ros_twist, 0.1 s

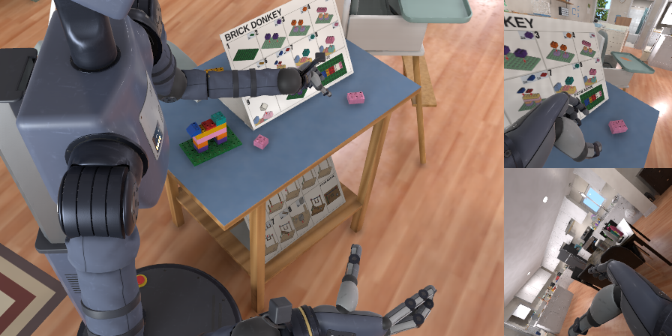R 495 -318 1213, 60 80 7, 80 -60 -5, 96, tips 15 -12 123, 21 106 124, 4 106 125, -13 107 122, -28 104 102. L 525 522 824, 67 12 -73, 18 -98 0, 37, tips 15 -11 124, 15 -82 126, 6 -44 74, -10 -41 66, -21 -39 59. Base. Camera 288 -711 1936, 1 64 -77, 100 -3 -1

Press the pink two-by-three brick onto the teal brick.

right_twist: {linear: {x: 0.000, y: 0.000, z: 0.000}, angular: {x: 0.00, y: 0.00, z: 0.00}}
right_gripper: {position: 0.096}
right_thumb: {thumb_x: 0.000, thumb_y: 0.000, thumb_z: 0.000}
right_index: {index_x: 0.000, index_y: 0.000, index_z: 0.000}
right_middle: {middle_x: 0.000, middle_y: 0.000, middle_z: 0.000}
right_ring: {ring_x: 0.000, ring_y: 0.000, ring_z: 0.000}
right_little: {little_x: 0.000, little_y: 0.000, little_z: 0.000}
left_twist: {linear: {x: 0.165, y: 0.092, z: -0.119}, angular: {x: -0.04, y: 0.10, z: -0.21}}
left_gripper: {position: 0.037}
left_thumb: {thumb_x: 0.000, thumb_y: 0.000, thumb_z: 0.000}
left_index: {index_x: 0.000, index_y: 0.000, index_z: 0.000}
left_middle: {middle_x: 0.000, middle_y: 0.000, middle_z: 0.000}
left_ring: {ring_x: 0.000, ring_y: 0.000, ring_z: 0.000}
left_little: {little_x: 0.000, little_y: 0.000, little_z: 0.000}
cmd_vel: {linear: {x: 0.000, y: 0.000}, angular: {z: 0.00}}
